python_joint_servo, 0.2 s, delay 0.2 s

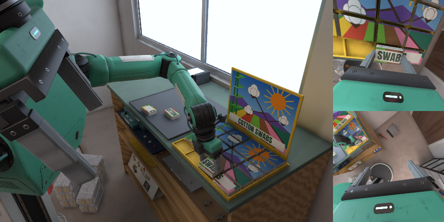R joints -1 122 46 114 -47 87 -151, 409 -298 520, 35 19 -92, 30 -95 -8, 110. L joints 78 43 -91 111 -110 81 -71, 560 174 46, 16 0 -99, 63 -77 11, 74. Torso joints 613. Base. Camera 537 -505 673, -15 84 -51, 99 15 -5
right.servo_j([-0.016, 2.132, 0.794, 1.991, -0.818, 1.513, -2.632])
right.gripper.move(0.110)
left.servo_j([1.360, 0.755, -1.580, 1.935, -1.924, 1.418, -1.236])
left.gripper.move(0.074)
torso.move(0.613)
base.move(0.000, 0.000, 0.000)

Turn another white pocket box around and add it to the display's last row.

left.servo_j([1.330, 0.774, -1.552, 1.879, -1.811, 1.374, -1.333])
left.gripper.move(0.090)
